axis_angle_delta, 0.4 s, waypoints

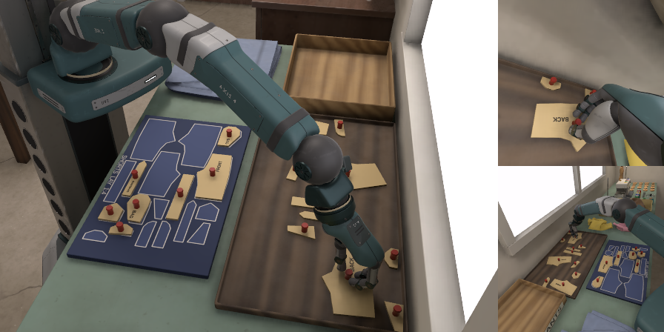R 813 1 27, -14 1 -99, 99 -3 -14, 15, tips 15 32 124, 24 62 126, 6 62 125. Base. Camera 1023 -493 738, -50 55 -67, 74 67 0

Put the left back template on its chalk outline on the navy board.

position: 0.0 0.0 -0.1; rotation: -0.40 0.91 -0.09 0.4; gripper: 0.4; thumb: 0.0 0.5 0.0; index: 0.0 -0.7 0.0; middle: 0.0 -0.6 0.0
base: 0.0 0.0 0.0
